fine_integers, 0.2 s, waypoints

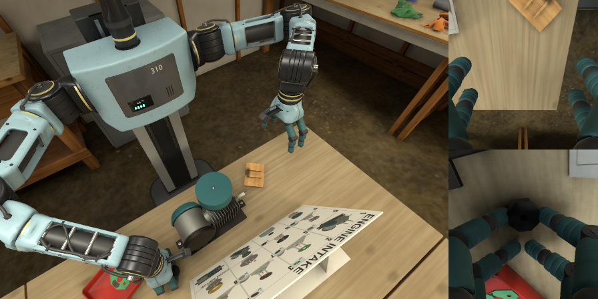R 503 -206 16, 0 0 -100, 98 -20 0, 24, tips 18 -20 131, 19 21 131, -19 9 127, -19 -10 127. L 411 266 215, 0 0 -100, -100 0 0, 100, tips 19 58 131, 19 -58 131, -19 -58 131, -19 58 131. Base. Camera 706 -87 723, -54 28 -79, 54 84 -7
50252,-20614,1634,-24347,-19796,-3,2408,1830,-1968,13053,1857,2060,13088,-1857,896,12732,-1857,-1019,12724,41066,26604,21497,22159,-22234,-32,10000,1904,5821,13108,1857,-5799,13107,-1857,-5832,13135,-1857,5834,13140,0,0,0

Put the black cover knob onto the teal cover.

50274,-20649,1877,-24347,-19799,-1,908,1830,-268,12453,1857,-540,11988,-1857,-341,12090,-1857,253,12066,41060,26603,21501,22168,-22243,-49,9985,1900,5882,13108,1857,-5876,13100,-1857,-5864,13138,-1857,5915,13142,6,-3,1
